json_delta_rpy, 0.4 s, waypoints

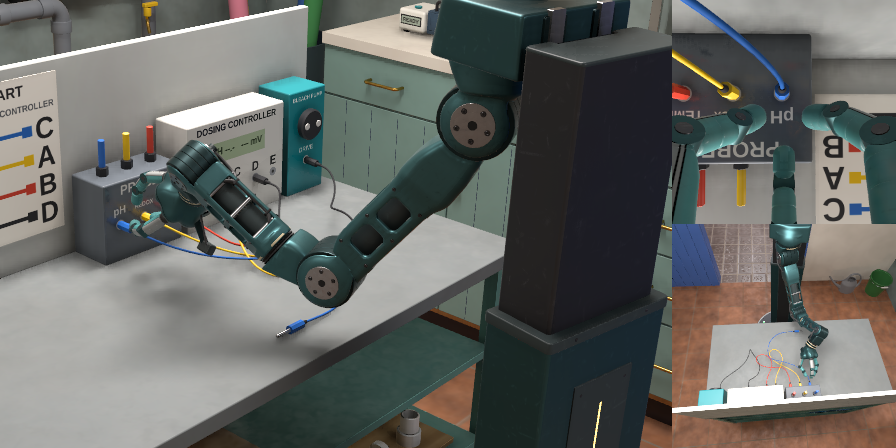R 642 207 111, 84 19 -50, 6 90 44, 33, tips 0 -25 152, 22 12 152, -21 12 152. Base. Camera -918 1075 849, 71 -59 -39, -62 -78 4

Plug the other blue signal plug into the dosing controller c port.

{"arm": {"position": {"x": -65.5, "y": -28.7, "z": 14.5}, "rotation": {"roll": -0.7, "pitch": 1.0, "yaw": 14.3}, "grip": 0.17, "thumb": {"thumb_x": 0.0, "thumb_y": 2.0, "thumb_z": -0.6}, "index": {"index_x": -3.0, "index_y": -1.8, "index_z": -1.1}, "middle": {"middle_x": 2.5, "middle_y": -1.0, "middle_z": -0.4}}, "base": {"forward": 0.2, "left": 0.0, "turn_left": 0.1}}
